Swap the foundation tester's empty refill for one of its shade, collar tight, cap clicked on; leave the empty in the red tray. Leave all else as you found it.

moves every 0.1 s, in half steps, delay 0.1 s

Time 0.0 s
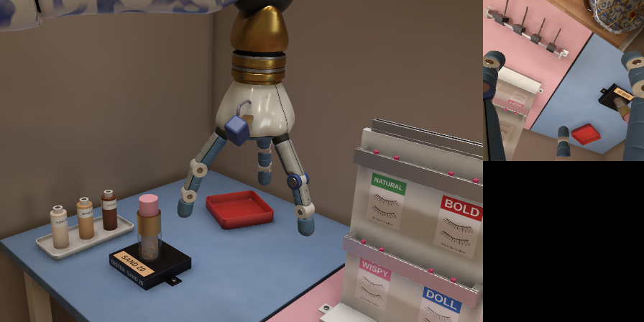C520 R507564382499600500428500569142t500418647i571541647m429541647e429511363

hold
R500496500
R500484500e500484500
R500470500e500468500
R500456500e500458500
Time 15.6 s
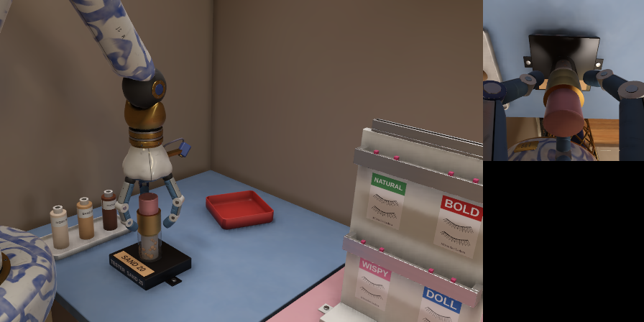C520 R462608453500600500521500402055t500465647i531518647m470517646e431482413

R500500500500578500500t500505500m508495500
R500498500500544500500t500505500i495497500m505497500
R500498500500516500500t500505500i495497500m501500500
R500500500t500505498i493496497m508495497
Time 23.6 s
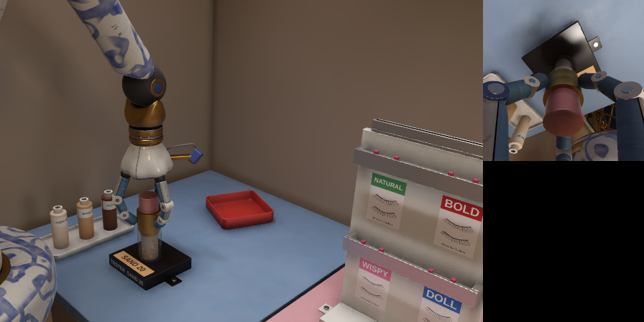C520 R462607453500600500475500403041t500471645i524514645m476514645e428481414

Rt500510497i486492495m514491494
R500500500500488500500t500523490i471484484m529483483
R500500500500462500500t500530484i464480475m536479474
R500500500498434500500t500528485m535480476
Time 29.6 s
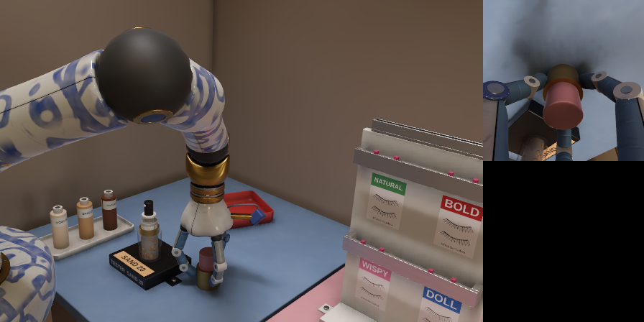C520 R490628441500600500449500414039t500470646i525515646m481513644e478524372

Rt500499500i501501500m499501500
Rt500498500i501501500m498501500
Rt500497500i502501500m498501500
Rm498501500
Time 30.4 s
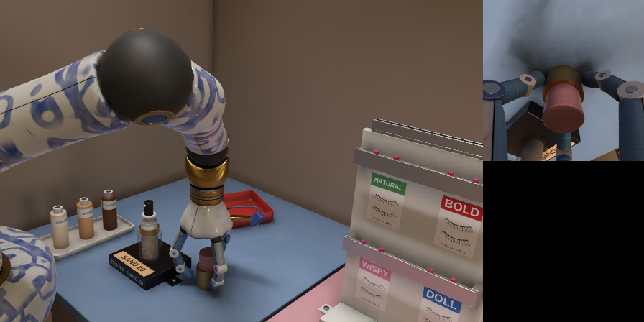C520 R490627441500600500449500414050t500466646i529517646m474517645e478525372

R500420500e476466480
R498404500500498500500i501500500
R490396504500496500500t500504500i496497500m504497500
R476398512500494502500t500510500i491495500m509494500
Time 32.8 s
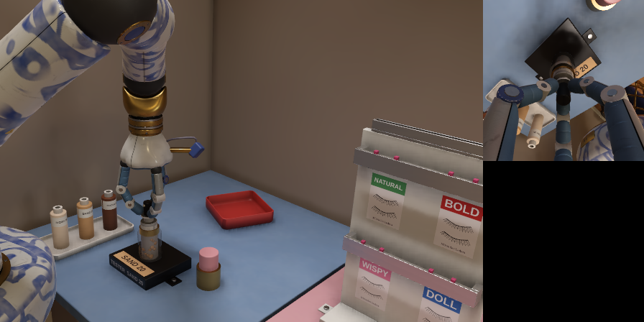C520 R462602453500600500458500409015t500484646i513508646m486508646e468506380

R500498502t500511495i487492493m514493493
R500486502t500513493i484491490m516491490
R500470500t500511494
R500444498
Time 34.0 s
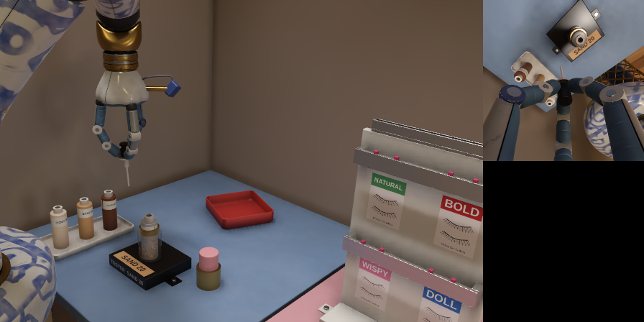C520 R448577462500600499458500409013t500487645i513507646m487507646e458495382

R415534557
R416534555
R420534552
R438532541
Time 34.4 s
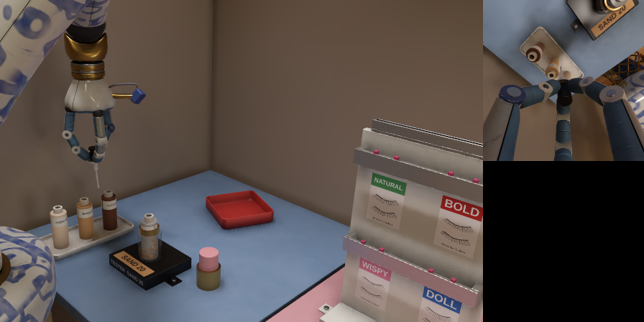C520 R430585474500600499458499409013t500487645i513507646m487507646e455493401

R460528527
R482518513t500509496m517492490
hold
hold
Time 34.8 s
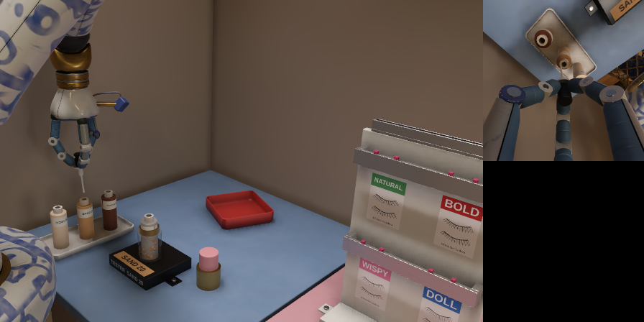C520 R423590479500600499458499409013t500487645i513507646m487507646e454494412

hold
hold
R504502499496500503500
R506506499493500505500
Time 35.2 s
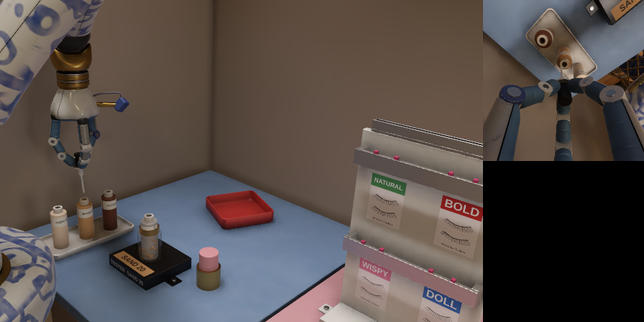C520 R423590479500600499458499409013t500487645i513507646m487507646e454494412

R506506501491500506500i482492489
R506506501491500506500
hold
hold
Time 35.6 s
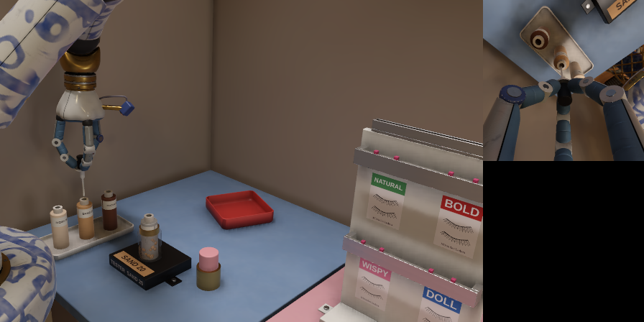C520 R424591479495600493458492410013t500487645i513507646m487507646e456497414

R500498500498500500500
hold
R500500500
R500502498
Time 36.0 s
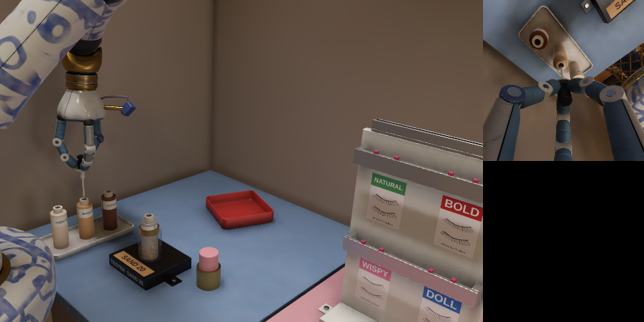C520 R424591479495600492458491410013t500487645i513507646m487507646e457498415

R500510500
R500522500m518493489
R500538500
R500550500t500511495i484491490m516491490
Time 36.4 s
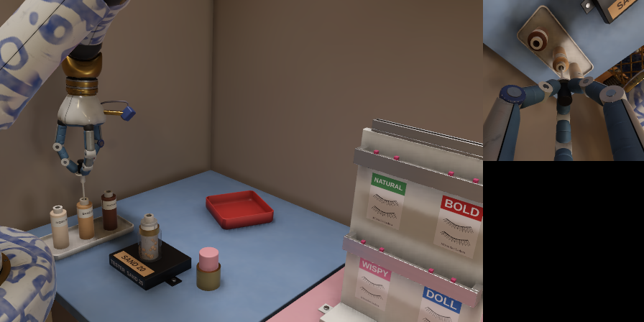C520 R424594479495600492458491410013t500487645i513507646m487508646e457499416

R500552500
R500546500
R500536500
R500526500
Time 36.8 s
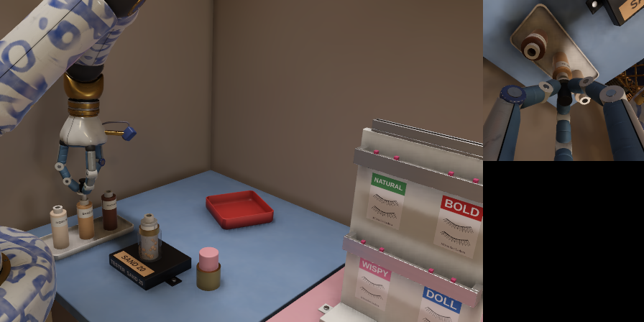C520 R424604479495600492458490410013t500487645i513508646m487508646e459502420

R500514500
hold
hold
hold
hold
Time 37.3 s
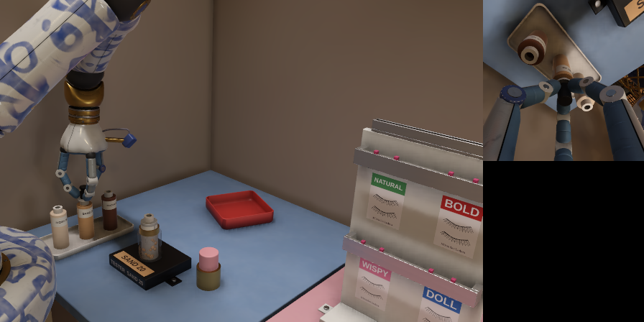C520 R424607479495600492458491410013t500487645i513508646m487508646e460504422

Rt500508496i488493493m512493493
Rt500503499i496497498m504498498
Rt500499500i501500500m499500500
Rt500499500i501501500m499501500
Rt500498500i502501500m498501500
Rt500498500i502501500m498501500
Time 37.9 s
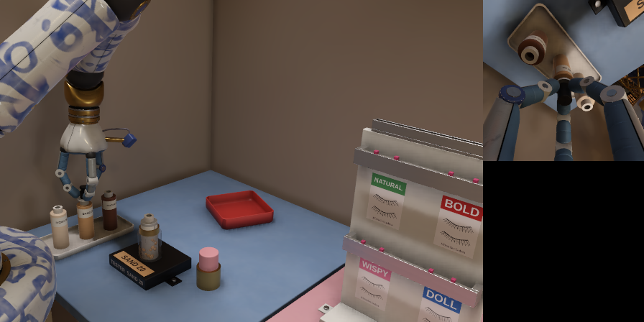C520 R424607479495600492458491410016t500486646i514508647m486508647e460504422

Ri502501500m498501500
Rt500498500i502501500
R500496500t500497500i502501500m498501500
R500476498502500500500t500491501i507504500m494503500
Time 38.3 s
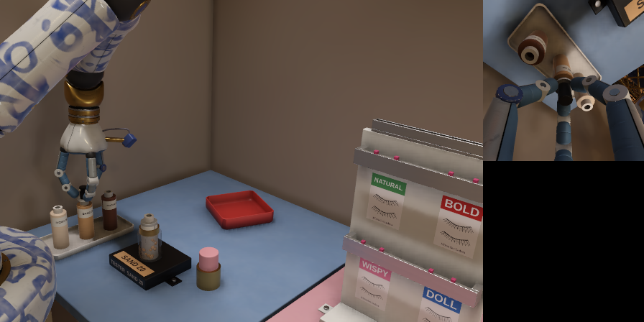C520 R424607479495600492458491410020t500483646i516510647m484510647e460504422

R503452495504500497500t500488501i509505500m491505500
R520432484506500497500
R542424470506500497500t500495500e495466422
R567446454506500497500e504478408
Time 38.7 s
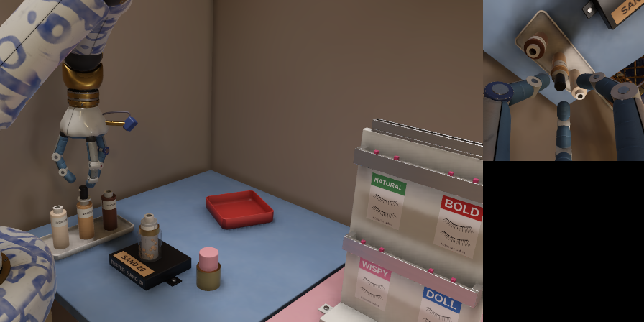C520 R426598478497600495458494410039t500472647i523514647m477514647e458498415

R585480441506500497500
R592506435504500497500
R594518433503500495500
R590530436
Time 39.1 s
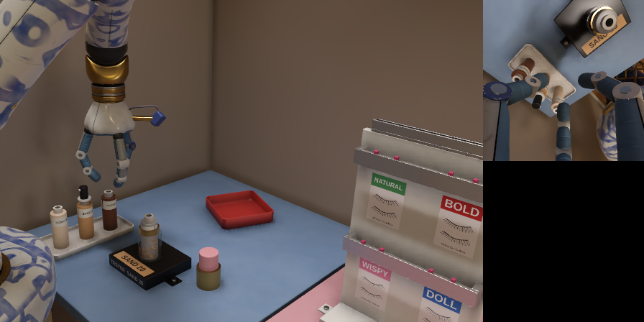C520 R445593465499600500458499409043t500471647i525515647m475515647e459496395

R583534441
R563538455
R542536470
R520522486
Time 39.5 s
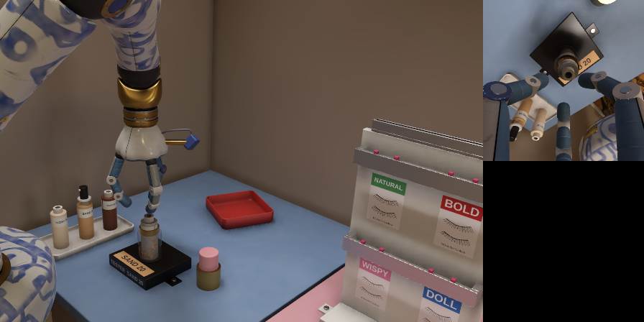C520 R460600454500600500458500409043t500471647i525515647m475515647e463499382

R506508497
hold
hold
R500516502
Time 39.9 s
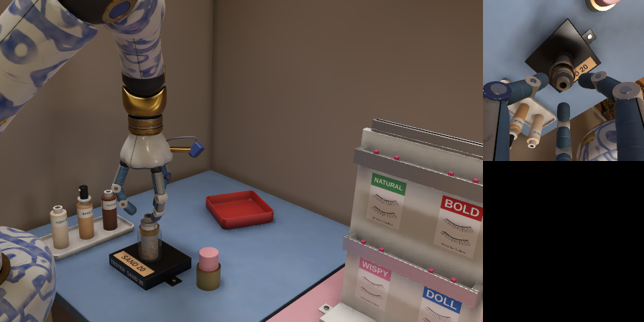C520 R462602453500600500458500409043t500471647i525515647m475515647e464501382

R500532502t500503500i497498500m502499500
R500534502t500505500i495497500m507496500
R500526500t500505500m509495500
R500514498t500505500i495497500m504497500
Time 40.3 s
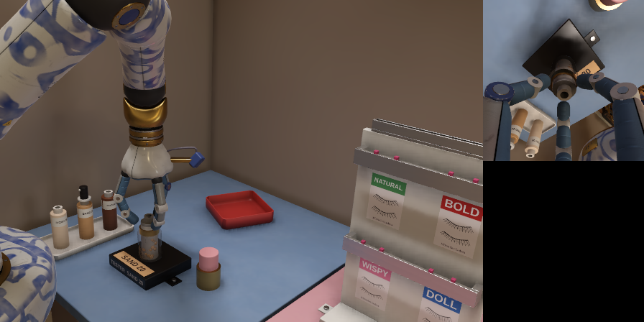C520 R462608454500600500458500409035t500474647i522513647m478513647e466502384

Rt500505500i495497500m504498500
R500500500t500501499i498499499m502499499
Rt500504498i494497497m507496497
Rt500507496i490494494m511493494
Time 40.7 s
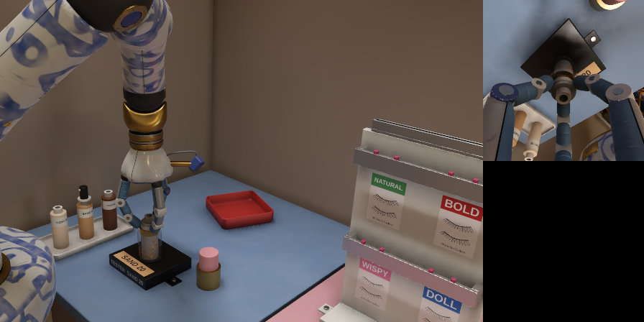C520 R462609453500600500458500409028t500477647i519511647m482511647e466503385

Rt500509496i489494494m512493494
Rm512493494
R502500502i490494495
Rm513493494
Rt500509496i489493494m514492493
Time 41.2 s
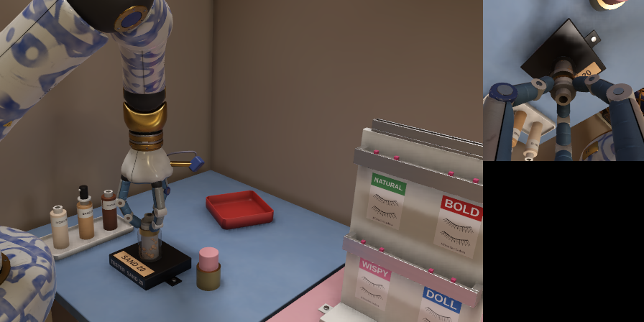C520 R462609454500600500458500409026t500479646i518511646m482510646e467503385

R502500500t500510496i487492494m515491492
Ri486492493m516490491
R502492500t500511496
R502480500
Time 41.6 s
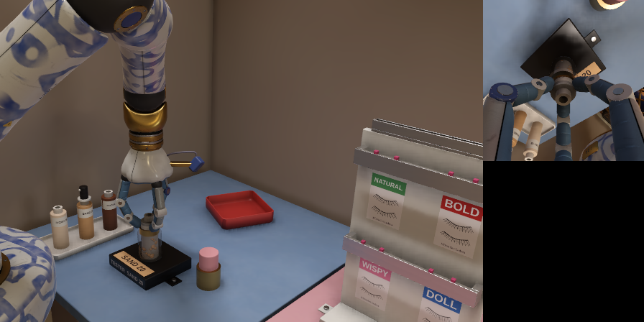C520 R462609453500600500458500409025t500479645i518511645m482510646e467503385

R502456500
R500428500e477480472
R500408502
R502396502
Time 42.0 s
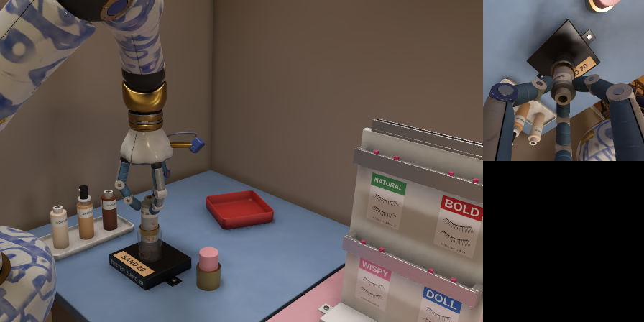C520 R462598454500600500458501409025t500479646i518510645m483509646e463500381

R511402514
R529420538500504502500
R547456563498508502500
R558496577498512500500
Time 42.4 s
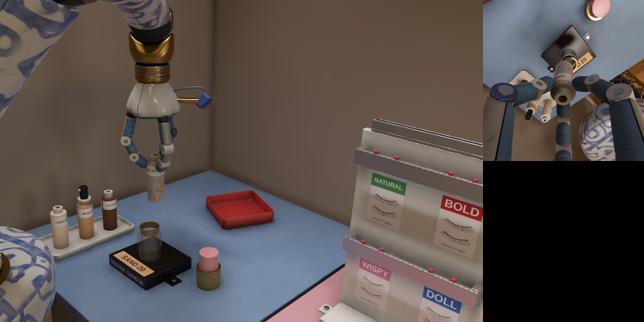C520 R465580457500600501456501410025t500479646i518510645m483509646e458496379

R561526583500514500500
R561542583502514498500
R561548581502514498500
R561548581502514498500
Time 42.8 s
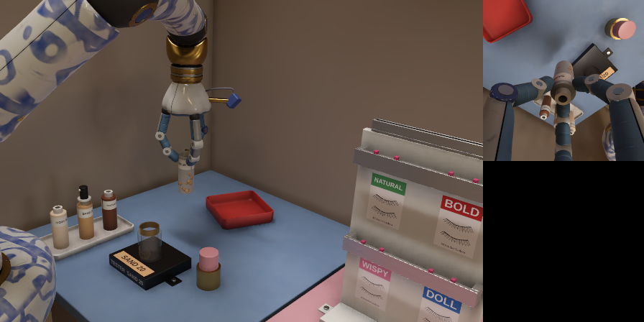C520 R479585476499600500447499415025t500479646i518510645m483509646e467503395

R561548581502514498500
R561548581502514498500e526568581
R560550579502514498500
R558552577502514498500
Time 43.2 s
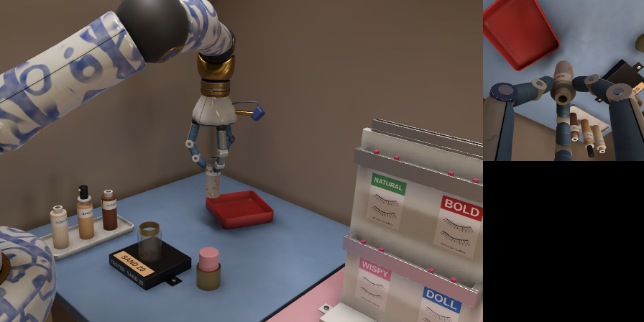C520 R492595493499600500439499421025t500479646i518510645m483509646e473516413

R550550566501512496500
R535542549501510496500
R521530527502506498500
R510514510i487492494m516492493
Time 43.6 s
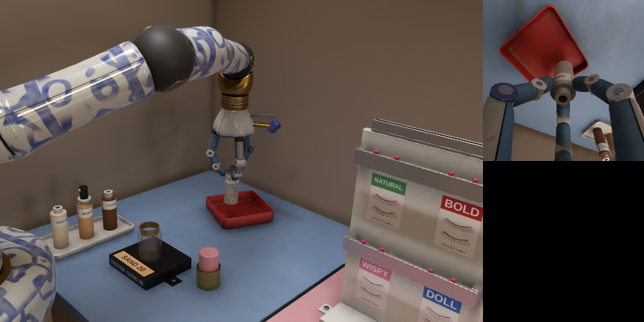C520 R501604505499600500433499426025t500479646i518510645m483509646e474529429

R503504504500502498500
R500500500
hold
R500508500
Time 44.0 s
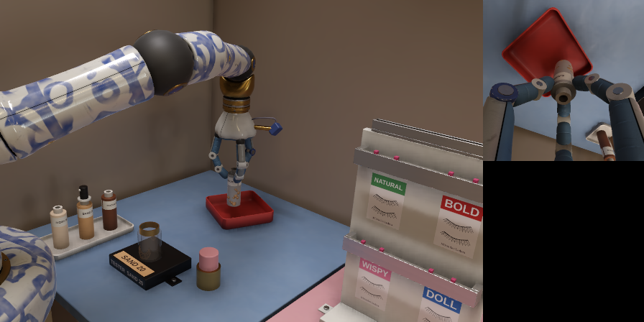C520 R501605506500600500432500427025t500479646i519510646m484510646e473531431

R500524502502500500500
R500536502t500511495i485492493m514491492
R502536500
R500530500t500506498i492496497m507495497
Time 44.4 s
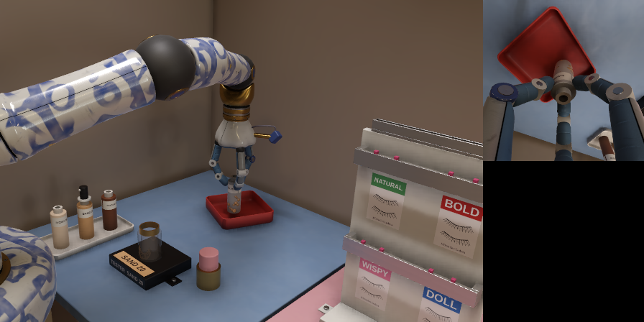C520 R502611506500600500432500427025t500479646i519510646m484510646e474533431

R498522500t500501500i500500501m501500500
R500512498t500499500i501500500m499501500
Rt500498500i501501500
Rt500498499i502501499m499501499
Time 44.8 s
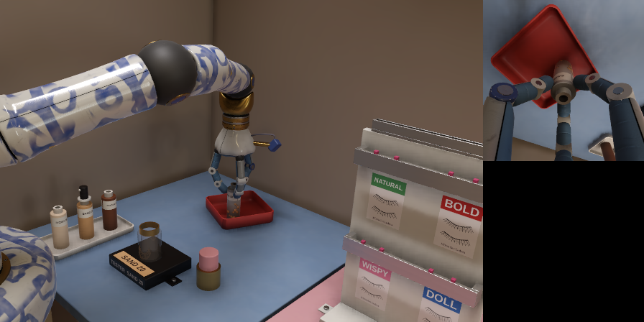C520 R501615506500600501432500427028t500477646i520511647m482511647e474535431

Rt500497500m498501500
Rt500494500i505503500m492504500
Rt500495500m493504500
Rt500497500m495503500
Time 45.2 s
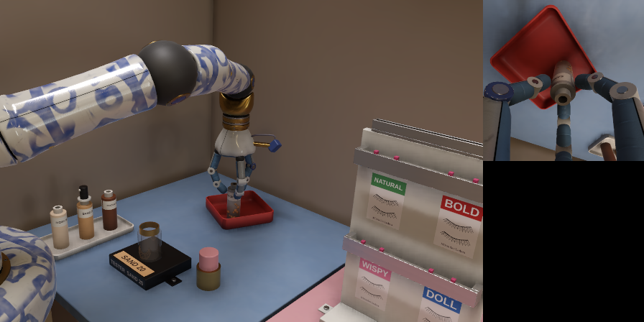C520 R502615506500600501432500427034t500474646i522512646m480512646e475535431

R500494500i501502500
R500484500
R500464500i500501500
R498440500e495480497
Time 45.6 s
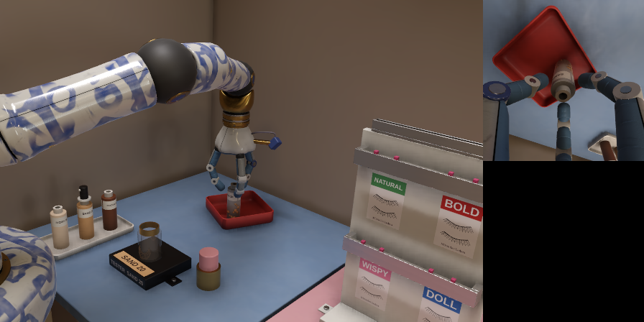C520 R502612506500600501432500427042t500471646i525515646m475515646e474534431

R481428493500502500500
R450432482500506500500
R424452473498510500500
R407478467498514502500
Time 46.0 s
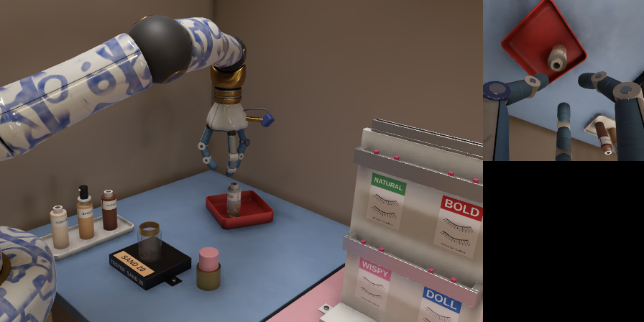C520 R495599504501600501430501429043t500471646i525515646m475515646e473526427

R399494467500518502500
R397498465500518502500
R396500463498518502500e479454473
R397502465498518502500e476458478
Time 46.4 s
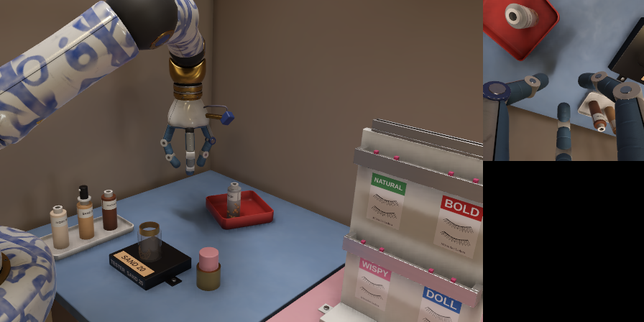C520 R474597496501600501422501438043t500471646i525515646m475515646e469512419

R397500465500518502500e471458483
R395500465500518502500
R396500463498518502500
R397500465498518502500
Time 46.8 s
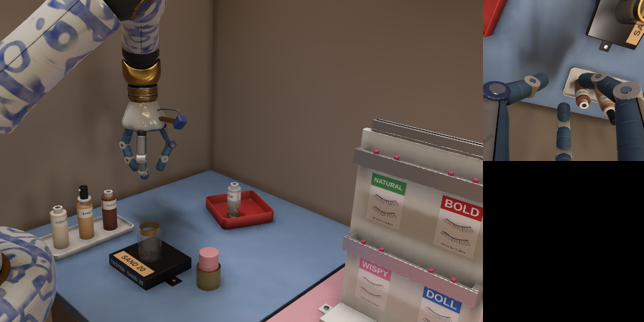C520 R452597489501600501414502449043t500471646i525515646m475515646e462503415

R397500465501518504500
R399502465501518504500
R412506471498516502500
R435514479498514502500
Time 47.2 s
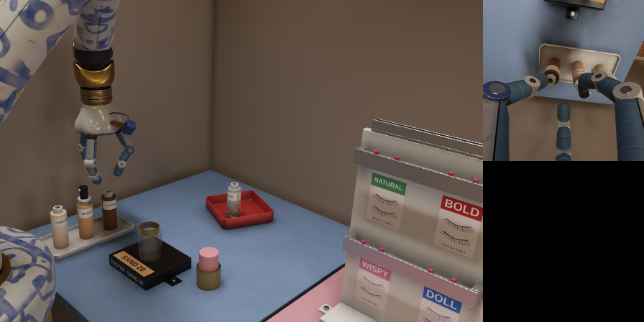C520 R431597481501600501408501461043t500471646i525515646m475515646e452494414

R461514488
R485506495500504502500
hold
R500500500
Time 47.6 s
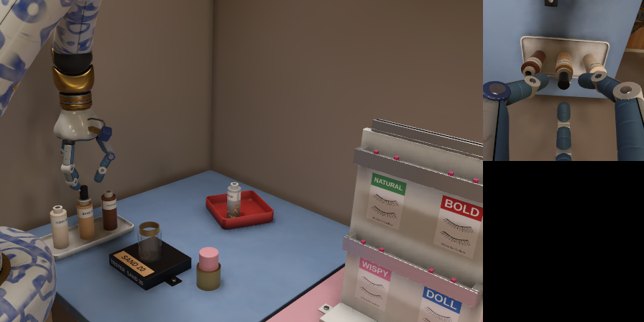C520 R424599479500600500406501466043t500471646i525515646m475515646e448491415

hold
R498510500
R498528500
R500548500
R502560500
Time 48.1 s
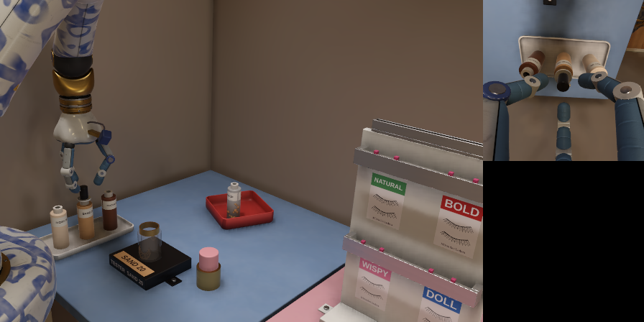C520 R424602479500600500406500466043t500471646i525515646m475515646e449492417

R500556500t500504500i496497500m504497500
R500540498500500500500t500510500i491495500m509494500e512520524
R500520498t500502500i497498499m503498499
R500508500t500507498i490494496m509495496
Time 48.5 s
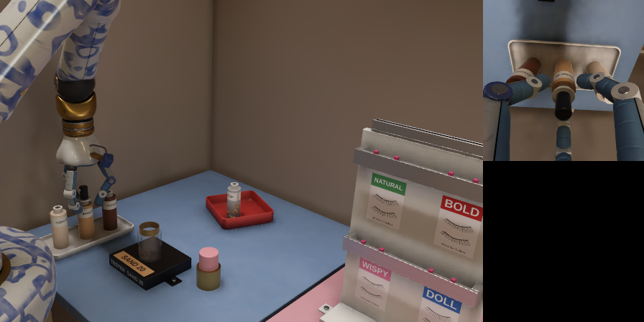C520 R424613479500600500406500466035t500475646i522513647m478513646e451497424

Rt500499500i497498500m499500500
Rt500504499i496498499m504497499
Rt500509497i489494496m511494496
R502492500t500513495i485492492m516491492
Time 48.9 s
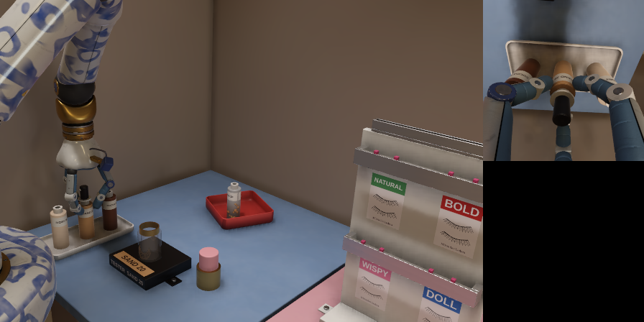C520 R424614479500600500406500466029t500477646i518510646m480511646e452498424

R502476498
R511454492
R527432481i487491493m515493493
R547426467t500512495i485490492m517492492
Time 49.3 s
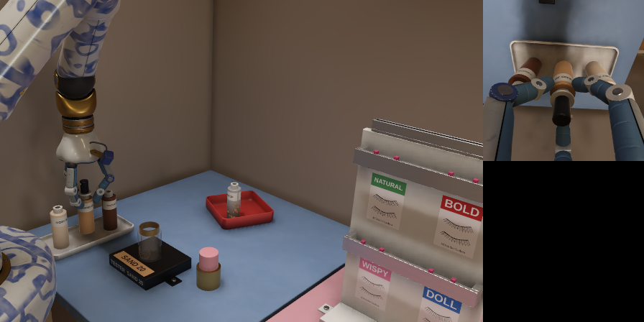C520 R425610478500600500406500466026t500479646i517510645m482510645e451495420

R567434454t500513494i484490491m518491491e500476409
R582448445m517491491
R591462440
R593470437
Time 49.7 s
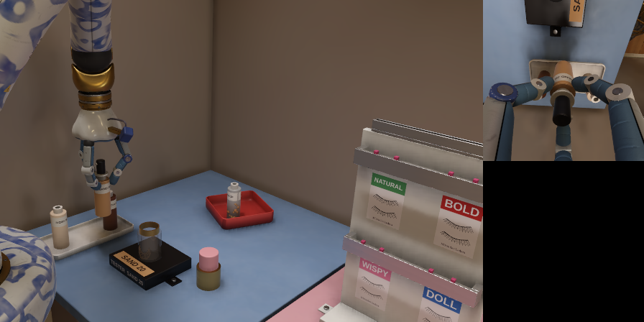C520 R438596469500600501406500466025t500479646i517510645m482510645e450489401

R593476437
R582484445
R562496459
R538502475
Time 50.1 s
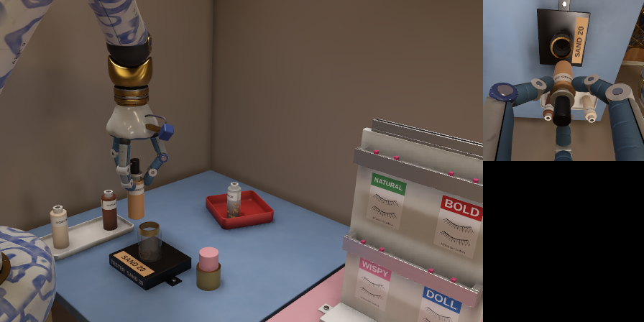C520 R455591458499600501406500466025t500479646i517510645m482510645e451489385

R516502489
hold
hold
hold
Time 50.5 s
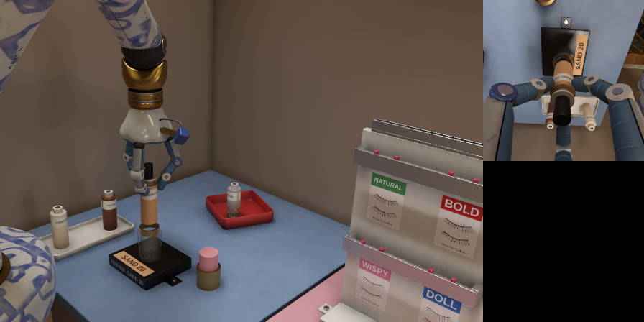C520 R462591454500600501406500466025t500479646i517510645m482510645e452490382

hold
R500502498
R502506498
R502512500
R500520500
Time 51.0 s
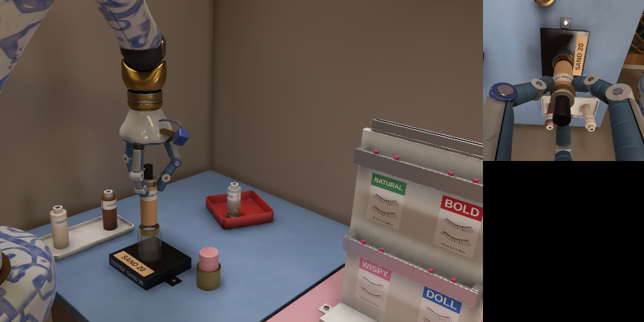C520 R462592453500600500406500466025t500479646i517510645m482510645e452490382

R500534500
R500548500
R500558500
R500560500
